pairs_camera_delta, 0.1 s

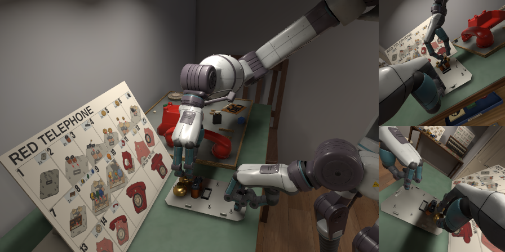R -4 116 761, -4 91 42, -36 38 -85, 18, tips 20 38 153, 34 77 154, 9 77 154. L 127 200 679, -26 82 51, 91 39 -15, 0, tips 30 -54 100, 25 -64 155, 8 -54 93. Base. Camera 503, 1 -90 -44

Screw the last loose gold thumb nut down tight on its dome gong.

R: position x=-2 y=+0 z=+0 rotation rx=-0.4 ry=-18.9 rz=-10.3 grip=+1 thumb thumb_x=+0 thumb_y=+0 thumb_z=+0 index index_x=+1 index_y=+0 index_z=-1 middle middle_x=+0 middle_y=+0 middle_z=+0 | L: position x=+0 y=+7 z=+2 rotation rx=-0.3 ry=+0.3 rz=-0.5 thumb thumb_x=+0 thumb_y=-1 thumb_z=+0 index index_x=-1 index_y=-4 index_z=+0 middle middle_x=+0 middle_y=+0 middle_z=+0 | base forward=+0 left=+0 turn_left=+0.0
